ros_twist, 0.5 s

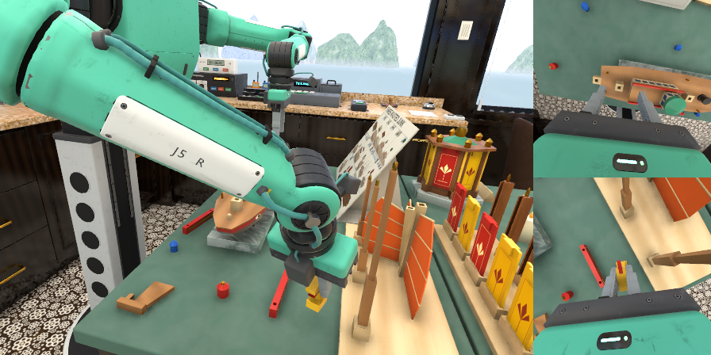R 582 -352 877, 14 39 -91, 94 -34 0, 15. L 402 141 999, 1 0 -100, 2 -100 0, 59. Base. Camera 586 -742 1200, -22 91 -36, 97 25 4

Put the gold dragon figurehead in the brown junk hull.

right_twist: {linear: {x: -0.158, y: 0.094, z: 0.148}, angular: {x: -0.01, y: -0.02, z: 0.36}}
right_gripper: {position: 0.001}
left_twist: {linear: {x: 0.000, y: 0.000, z: 0.000}, angular: {x: 0.00, y: 0.00, z: 0.00}}
left_gripper: {position: 0.059}
cmd_vel: {linear: {x: 0.000, y: 0.000}, angular: {z: 0.000}}
